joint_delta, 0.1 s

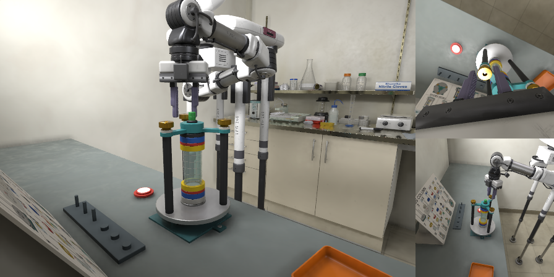R joints -87 103 77 94 75 101 138, 646 317 243, 1 0 -100, -53 85 -1, 36. Torso joints 674. Base. Camera 1077 737 302, -76 -61 -20, -63 78 0

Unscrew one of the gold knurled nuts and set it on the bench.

R502491491502510510624483
